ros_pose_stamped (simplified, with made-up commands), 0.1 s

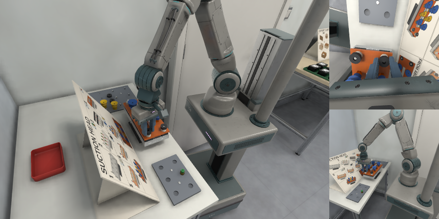R 446 111 113, 0 0 -100, 94 35 0, 24. Base. Camera 586 590 621, -30 -72 -63, -94 33 7
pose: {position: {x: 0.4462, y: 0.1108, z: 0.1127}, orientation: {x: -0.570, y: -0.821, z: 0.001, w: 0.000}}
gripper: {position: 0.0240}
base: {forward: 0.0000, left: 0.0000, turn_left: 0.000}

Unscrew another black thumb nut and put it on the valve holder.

pose: {position: {x: 0.4463, y: 0.1109, z: 0.1126}, orientation: {x: -0.341, y: -0.940, z: 0.001, w: 0.000}}
gripper: {position: 0.0000}
